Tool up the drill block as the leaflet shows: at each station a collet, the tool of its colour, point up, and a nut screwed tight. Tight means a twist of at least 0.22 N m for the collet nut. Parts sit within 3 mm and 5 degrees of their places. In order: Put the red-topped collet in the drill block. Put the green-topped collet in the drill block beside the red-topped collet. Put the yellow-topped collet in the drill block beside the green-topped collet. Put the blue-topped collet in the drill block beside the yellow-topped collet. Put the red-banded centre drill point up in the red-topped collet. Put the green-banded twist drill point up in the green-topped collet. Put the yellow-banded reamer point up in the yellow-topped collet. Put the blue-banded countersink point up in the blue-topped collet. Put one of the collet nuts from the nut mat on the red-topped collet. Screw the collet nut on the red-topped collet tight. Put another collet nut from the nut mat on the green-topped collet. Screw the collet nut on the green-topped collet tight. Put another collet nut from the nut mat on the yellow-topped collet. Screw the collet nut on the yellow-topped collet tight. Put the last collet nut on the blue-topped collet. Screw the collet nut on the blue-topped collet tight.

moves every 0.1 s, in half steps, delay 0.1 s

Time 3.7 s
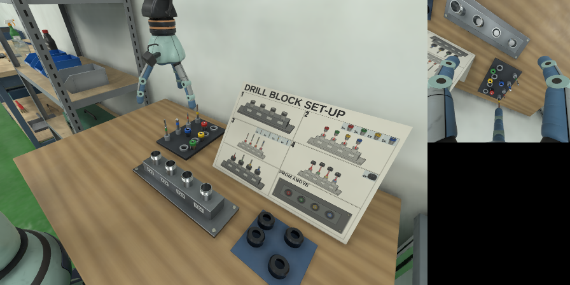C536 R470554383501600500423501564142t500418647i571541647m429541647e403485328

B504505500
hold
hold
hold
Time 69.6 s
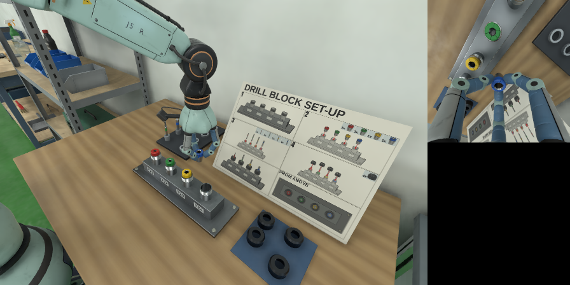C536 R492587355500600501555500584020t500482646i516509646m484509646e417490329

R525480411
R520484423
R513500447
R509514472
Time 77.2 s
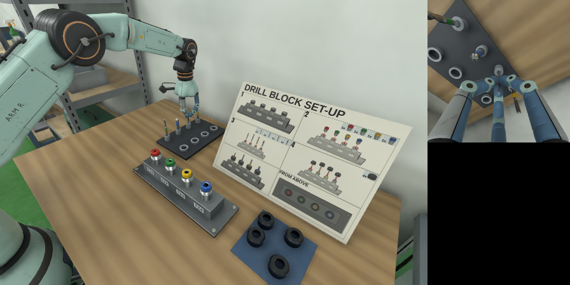C536 R473596437500600500527500596002t500492646i508505646m492504646e424517368

R487456447
R482464421
R477468405
R477468399
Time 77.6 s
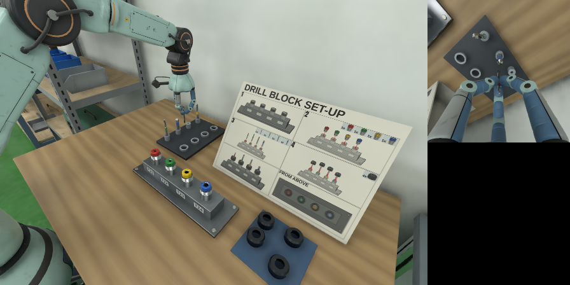C536 R470588422501600501527499596002t500492646i508505646m492504646e418502356

R477468399
R475468399
R475470399
R477470397
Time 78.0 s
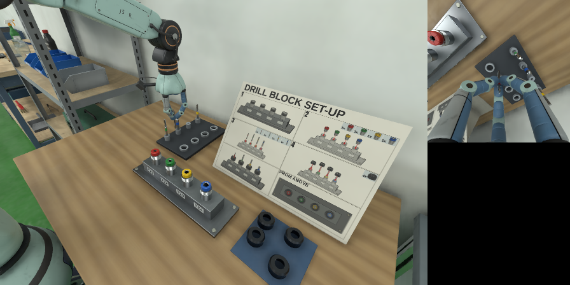C536 R465582400501600501527499596002t500492646i508505646m492504646e408490340

R477468399
R477470401
R479474409
R482480423
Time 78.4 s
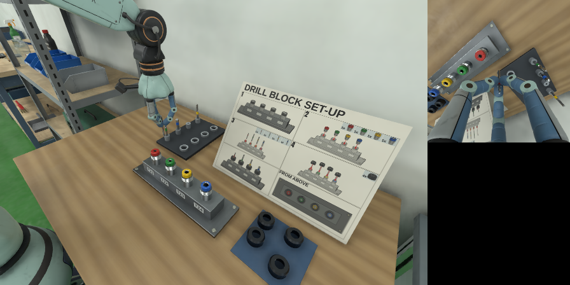C536 R460575379501600501527499596002t500492646i508505646m492504646e397482326

R489496448
R494512470
R497514488
R500510498
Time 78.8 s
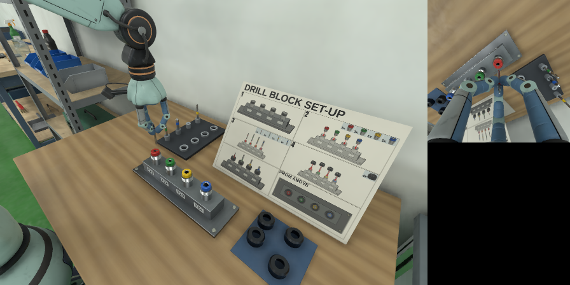C536 R458576371500600500527500596002t500492646i508505646m492504646e393481322

hold
hold
hold
R498502498
R496506498
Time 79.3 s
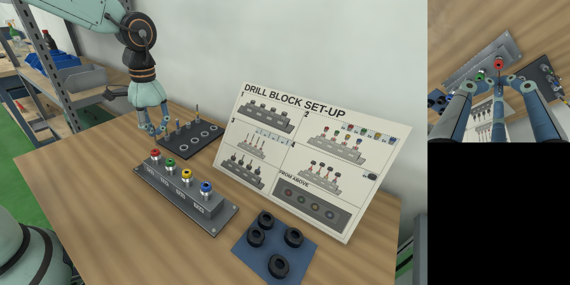C536 R458577371500600500527500596002t500492646i508505646m492504646e394481323

R494508498
R494508498
R494508498
R496510498
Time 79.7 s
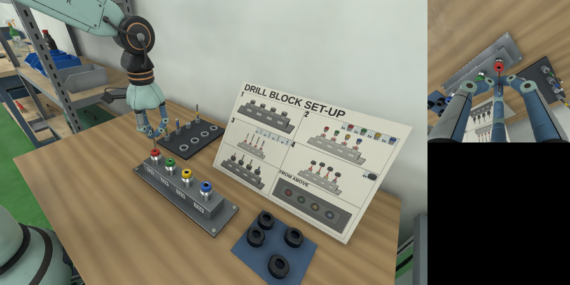C536 R456579371500600500527500596002t500492646i508505646m492504646e393481322

R496512498
R498512500
R500510500
R500510500
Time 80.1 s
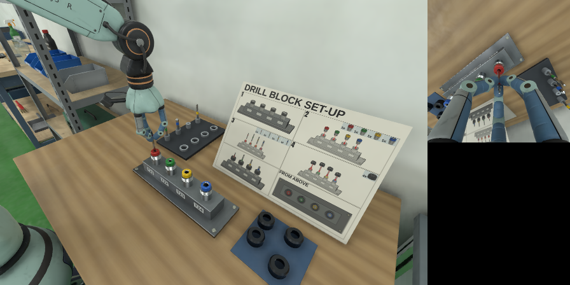C536 R456581370500600500527500596002t500492646i508505646m492504646e394481323

R500512500
R500512500
R500512500
R500512500
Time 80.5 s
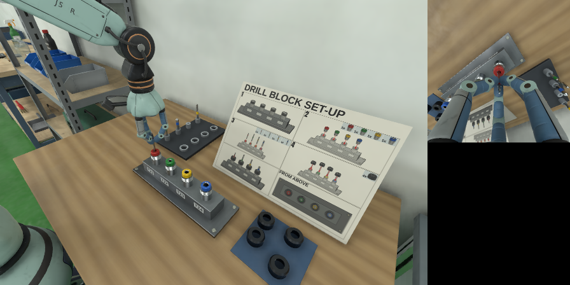C536 R456584370500600500527500596002t500492646i508505646m492504646e395482323

R500510500
R500510500
R500512500
R500512500
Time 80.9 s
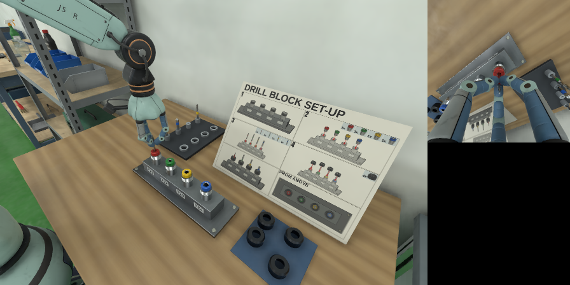C536 R456586370500600500527500596002t500492646i508505646m492504646e396482324

R500512500
R500510500
R500510500
R500510500t500502499i496498498m504499498
